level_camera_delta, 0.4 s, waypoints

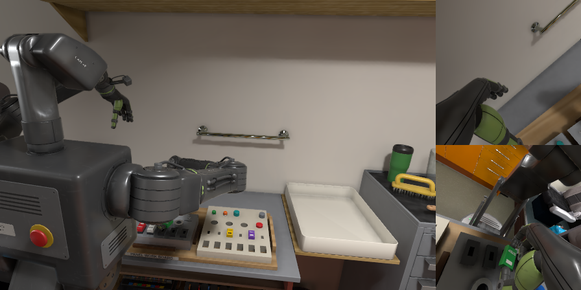R -169 594 847, 1 100 0, -40 0 -92, 21, tips 16 22 106, 17 71 108, 6 45 63, -10 42 56, -22 41 51. L -366 254 1027, 0 100 0, -22 0 -98, 96, tips 15 12 123, 21 -106 124, 4 -106 125, -13 -107 122, -28 -104 102. Base. Camera 681, 1 31 95, 100 -3 0

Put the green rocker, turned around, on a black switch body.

R480506497500465499485t500506498i501492497m500500500r500500500l500500501 L499500500 B500500500
